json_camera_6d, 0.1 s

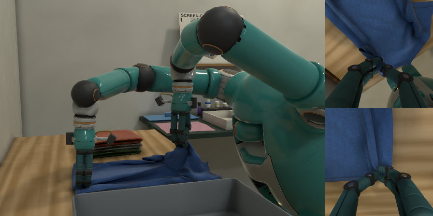R -211 196 958, -5 99 12, 25 13 -96, 0, tips 0 -6 144, 12 4 147, -12 2 147. L 57 99 1043, 0 99 14, 43 -13 89, 0, tips 0 7 146, 12 -3 147, -12 -3 148. Base. Camera 357, 0 -99 -14
{"right": {"position": [-0.211, 0.196, 0.958], "rotation": [0.968, 0.022, 0.251, 0.246, 0.132, -0.960], "gripper": 0.000, "thumb": [0.000, -0.006, 0.144], "index": [0.012, 0.004, 0.147], "middle": [-0.012, 0.002, 0.147]}, "left": {"position": [0.057, 0.099, 1.043], "rotation": [-0.901, -0.066, 0.430, 0.435, -0.126, 0.892], "gripper": 0.000, "thumb": [0.000, 0.007, 0.146], "index": [0.012, -0.003, 0.147], "middle": [-0.012, -0.003, 0.148]}, "base": [0.000, 0.000, 0.000]}

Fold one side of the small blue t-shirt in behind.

{"right": {"position": [-0.211, 0.196, 0.957], "rotation": [0.968, 0.022, 0.251, 0.246, 0.131, -0.960], "gripper": 0.000, "thumb": [0.000, 0.024, 0.124], "index": [0.012, -0.020, 0.132], "middle": [-0.012, -0.025, 0.130]}, "left": {"position": [0.051, 0.107, 1.063], "rotation": [-0.877, -0.073, 0.476, 0.481, -0.123, 0.868], "gripper": 0.000, "thumb": [0.000, -0.011, 0.137], "index": [0.012, 0.011, 0.140], "middle": [-0.012, 0.013, 0.140]}, "base": [0.000, 0.000, 0.000]}
